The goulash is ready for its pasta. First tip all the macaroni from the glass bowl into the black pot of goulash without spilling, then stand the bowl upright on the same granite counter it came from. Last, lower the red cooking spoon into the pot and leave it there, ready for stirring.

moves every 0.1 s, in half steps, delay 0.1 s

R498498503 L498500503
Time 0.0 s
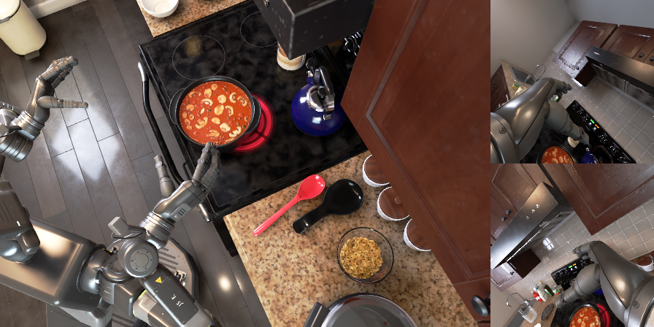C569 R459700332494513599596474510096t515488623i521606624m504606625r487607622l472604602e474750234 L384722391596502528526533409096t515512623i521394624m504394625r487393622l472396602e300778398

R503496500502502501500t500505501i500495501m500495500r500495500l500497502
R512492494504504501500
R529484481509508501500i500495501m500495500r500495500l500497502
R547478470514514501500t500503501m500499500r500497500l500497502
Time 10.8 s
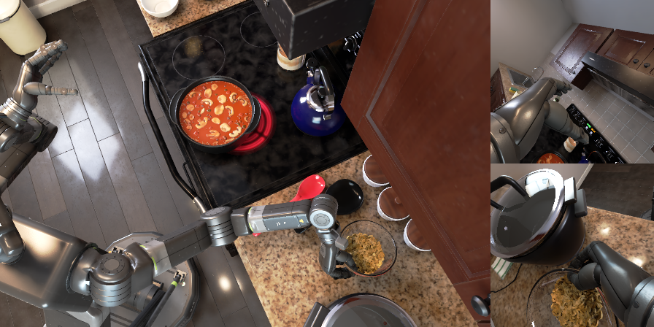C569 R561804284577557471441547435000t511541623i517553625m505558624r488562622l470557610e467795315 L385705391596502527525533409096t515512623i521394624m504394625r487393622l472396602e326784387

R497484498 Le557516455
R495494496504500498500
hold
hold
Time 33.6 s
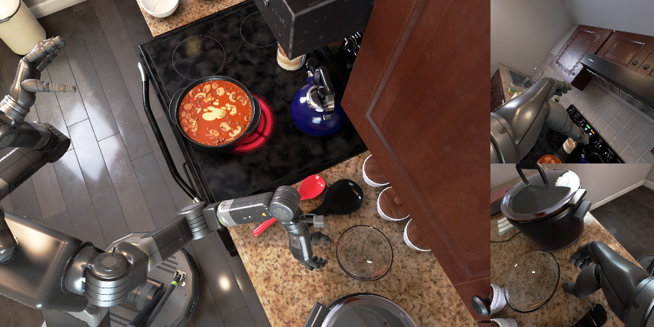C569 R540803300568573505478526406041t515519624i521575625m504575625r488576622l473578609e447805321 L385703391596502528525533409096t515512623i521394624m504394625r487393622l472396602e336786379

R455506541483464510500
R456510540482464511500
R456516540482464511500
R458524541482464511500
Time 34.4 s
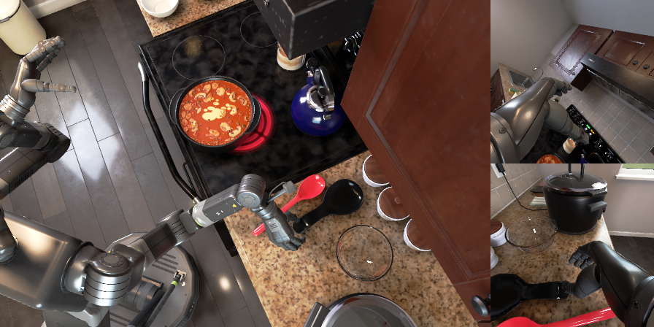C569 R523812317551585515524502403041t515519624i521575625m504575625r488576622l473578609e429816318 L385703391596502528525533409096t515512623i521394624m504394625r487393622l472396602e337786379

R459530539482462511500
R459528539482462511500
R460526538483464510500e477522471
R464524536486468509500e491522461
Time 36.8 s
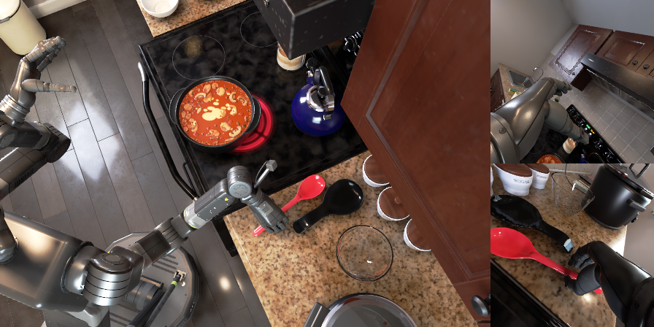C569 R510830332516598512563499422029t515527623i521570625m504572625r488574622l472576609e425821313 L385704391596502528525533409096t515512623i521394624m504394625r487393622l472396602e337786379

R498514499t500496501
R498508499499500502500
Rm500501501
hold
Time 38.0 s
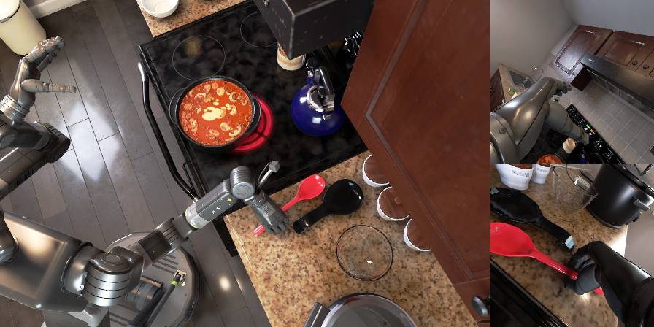C569 R510832331514598511562500422024t515528625i521565625m504569625r488566621l472568609e425820313 L385703391596502528525533409096t515512623i521394624m504394625r487393622l472396602e337786379

Rt500504500i500495500m500496500r500495500l500494500
Rt500504500i500495500m500496501l500494500
Rt500505500i500495500r500495500l500494500
Rt500500499i500499500m500496501r500495500l500494500
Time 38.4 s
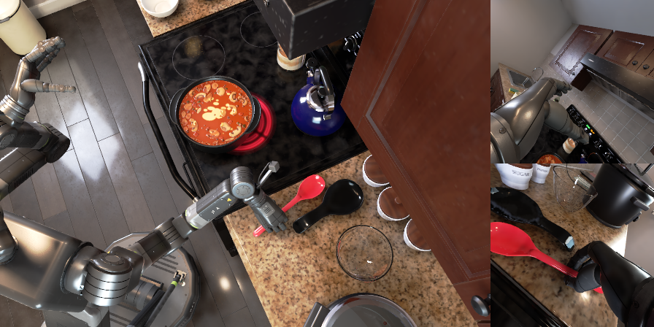C569 R510832331514598511562500422017t515531625i521560626m504566625r488562622l472561610e425820313 L385703391596502528525533409096t515512623i521394624m504394625r487393622l472396602e337786379

Rm500495500r499500500l500494500
Rt500500499m500494499r500501500l501494500
Rm500494500l501495500
Rt499500500m500495500
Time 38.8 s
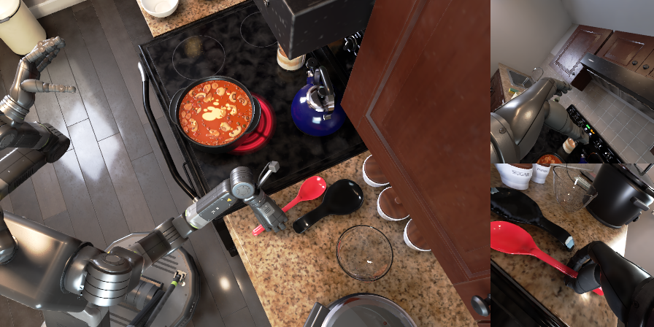C569 R510832331514598511562500422016t515530624i521561626m504561625r487561622l473554610e425820313 L385703391596502528525533409096t515512623i521394624m504394625r487393622l472396602e337786379

Rm500496500
Rm500495500
R496500502t500502500i500498499m499500500r500499500l500503500
R496498502t501507499i500496499
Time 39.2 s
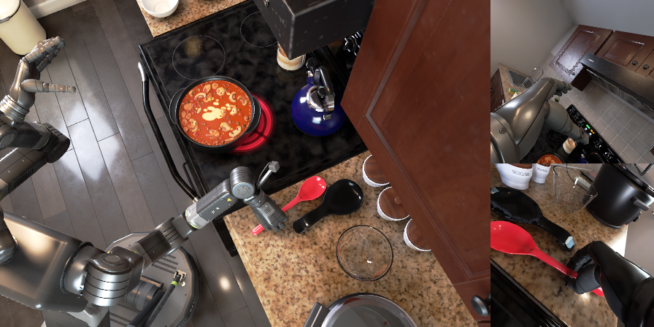C569 R510832331514598511562500422015t515529624i521560625m504559625r488561622l473553610e425820313 L385703391596502528525533409096t515512623i521394624m504394625r487393622l472396602e337786379

R496490502t501513497i500493498m500499499r500498499
R497480500501500496500t501515496i500492498m500497499r500498499
R497466498503500490500t501511497i500493498
R494460498503500482500t500509498m500496499l500499499
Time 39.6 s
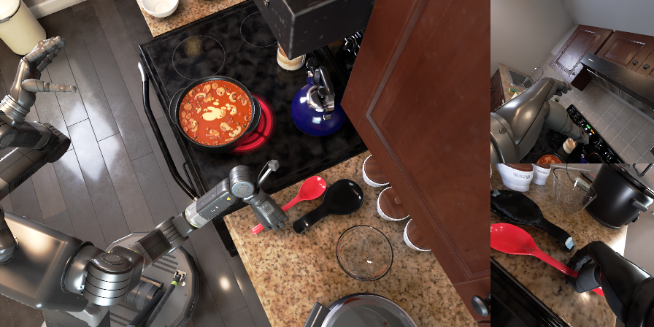C569 R510829332516598512563499422012t515532624i521560626m504559625r488560621l473556610e425820313 L385704391596502528525533409096t515512623i521394624m504394625r487393622l472396602e337786379

R494454498503498475500i499492498
R493454500503498472500t500509497
R491460499502498474500t501511497l500501500
R494472498501500481500t501513496i500492497
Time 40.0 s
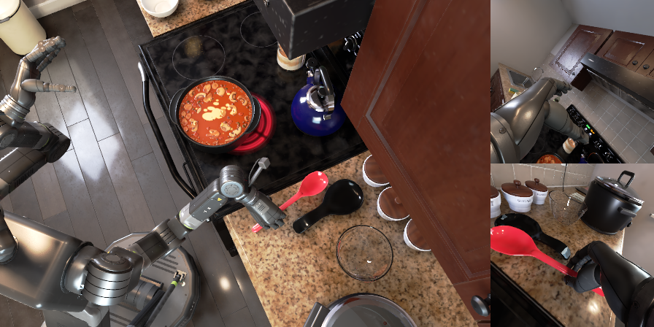C569 R510821332532594513562490423012t515531624i521559626m504558625r488559621l473555609e422822311 L385703391596502528525533409096t515512623i521394624m504394625r487393622l472396602e337786379

R497484498501500488500t501514496
R498492499i500491497
Rt501515496
R497496500501500498500l499501500
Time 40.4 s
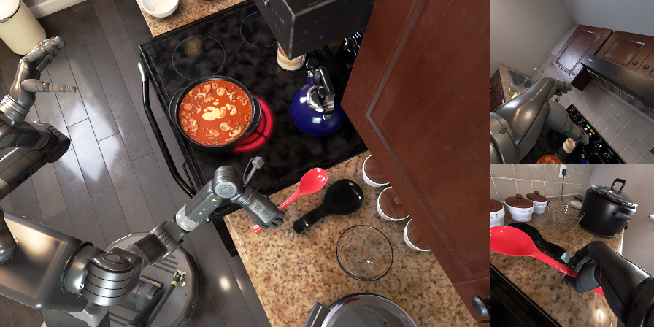C569 R510819332537592514562487423012t515532624i521559626m504558625r488559621l473556609e421823310 L385703391596502528525533409096t515512623i521394624m504394625r487393622l472396602e337786379

Rm501496498
hold
hold
hold
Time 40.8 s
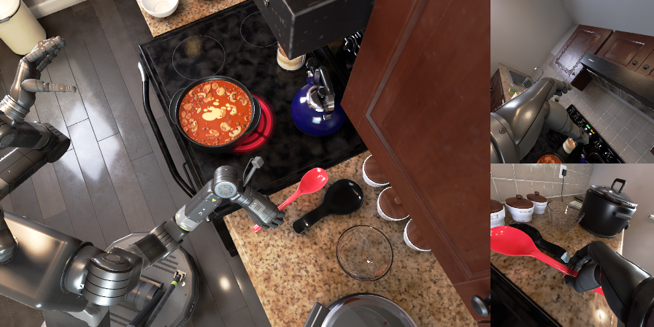C569 R510819332537592514562487423011t515532625i521559626m504558625r488559621l472557609e421823310 L385703391596502528525533409096t515512623i521394624m504394625r487393622l472396602e337786379

hold
hold
hold
hold
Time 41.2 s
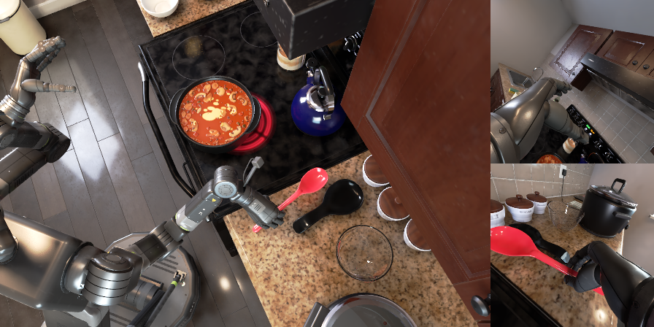C569 R510819332537592514562487423011t515532625i521559626m505558625r488559621l472557609e421823310 L385703391596502528525533409096t515512623i521394624m504394625r487393622l472396602e337786379

hold
hold
hold
R492490504500496497500t500514495i499490496l501500500
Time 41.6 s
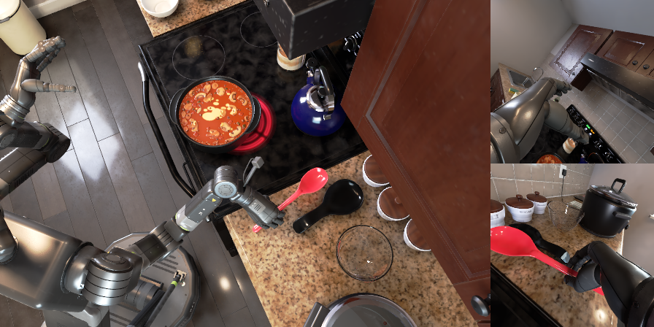C569 R510819332537592514562487423011t515532625i521559626m505558625r488559621l472557609e421823310 L385703391596502528525533409096t515512623i521394624m504394625r487393622l472396602e337786379

R485482514499492494500e498504493
R473466527498486489500e498506486
R462454539496482485500e507510478
R449442552495476479500i499491497m500497499r500499500l500501500e501508481
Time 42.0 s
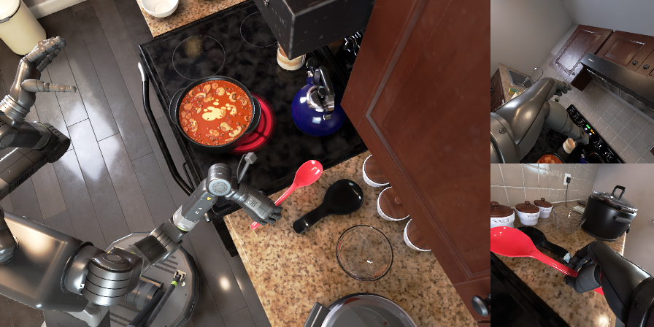C569 R506813337542589516567481428011t515532624i521558625m505558625r488559621l473557609e421824308 L385703391596502528525533409096t515512623i521394624m504394625r487393622l472396602e337786379

R442434562493470475500e494506491
R440430565493468475500e487500501
R440432565493468475500e489500505
R444440563489468477500e502500501
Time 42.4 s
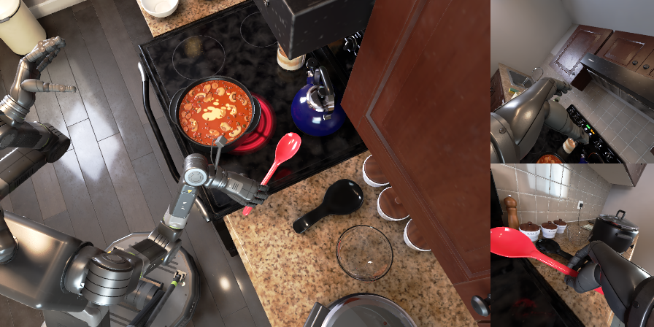C569 R495800350552583521576466444011t514532624i520559625m504558625r487559621l473558609e419824307 L385703391596502528525533409096t515512623i521394624m504394625r487393622l472396602e337786379

R446454560485470479500e524500490
R453470555481472481500e528500486
R456486550479472482500e517502487
R457496548475472484500e506504492
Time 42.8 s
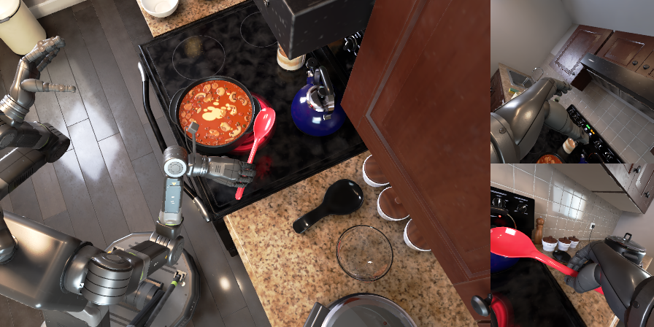C569 R486794362559578522579450465011t514532624i520559625m504558625r487559621l473558609e423824306 L385703391596502528525533409096t515512623i521394624m504394625r487393622l472396602e336786379

R456498550475474484500t502512497i500492497r500498499l499501500e509502494
R457498548473474486500t502509498i500493498m500498499e529494494
R459500549472474484500e536492494
R460500548472474484500t502512497r500499500e527492497
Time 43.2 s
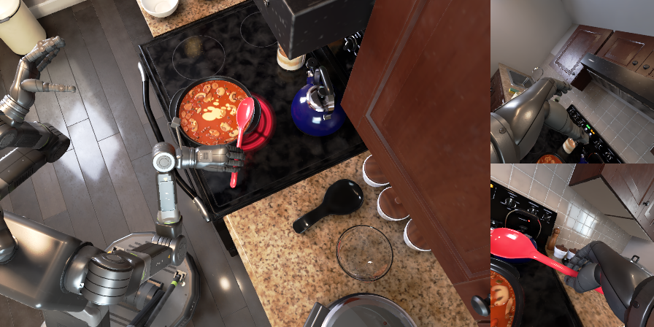C569 R478794372563575518577437491012t515531624i521559626m504558625r487558621l472559609e427824304 L384703391596502528525533409096t515512623i521394624m504394625r487393622l472396602e337786379

R460504545473476486500t502514496i500492497m500497499e509496504
R461504543474478488500t501511497i500493497m500498499r500501500
R465512541474482488500t501510497r501500500l501500500
R471518540474486491500
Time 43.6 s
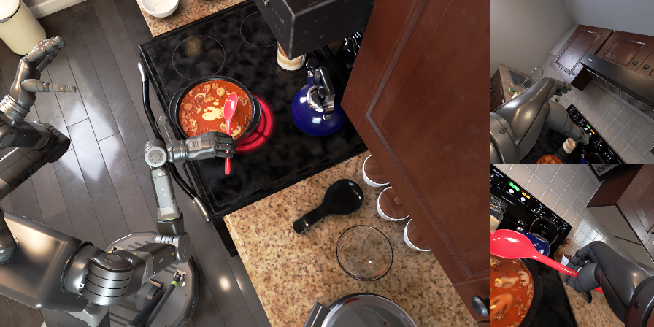C569 R472795380567573513571431514011t515532624i521559625m504558625r488559621l472560609e428823306 L385704391596502528525533409096t515512623i521394624m504394625r487393622l472396602e337786379

R476528537473492493500
R481532533474496496500
R482536531475498497500
R483534527477500498500
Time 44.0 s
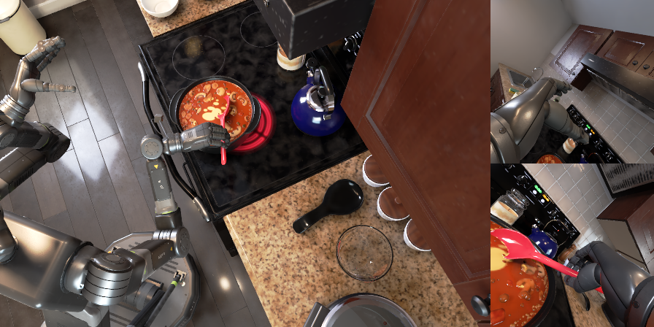C569 R468802387570572503568433530011t515532624i521558625m504558625r488559621l473560609e427822310 L385704392596502528525533409096t515512623i521394624m504394625r487393622l472396602e337786379

R485528524481500499500
R488520516486500499500
R493512510491498499500
R496504502t502511497r499500500l500501500
